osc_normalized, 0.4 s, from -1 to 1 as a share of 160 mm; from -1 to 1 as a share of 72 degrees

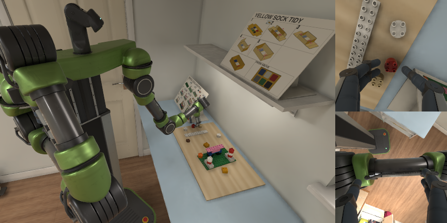R 248 -232 1394, 0 0 -100, 100 0 0, 126, tips 0 -75 146, 12 74 147, -12 74 147. L 125 739 825, 0 -1 -100, -97 23 0, 45, tips 0 31 146, 12 -31 147, -12 -31 147. Base. Camera 726 -324 1699, -54 65 -54, 76 65 2

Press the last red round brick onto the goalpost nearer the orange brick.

[0.000, 0.000, 0.000, 0.000, 0.000, 0.000, -1.00, 0.000, 0.000, 0.000, 0.000, 0.000, 0.000, 0.000, 0.000, 0.000, 0.002, 0.000, -0.074, 0.000, 0.000, 0.000, 0.54, 0.000, -0.045, 0.000, 0.000, 0.050, 0.000, 0.000, 0.054, 0.000, 0.000, 0.000, 0.000]
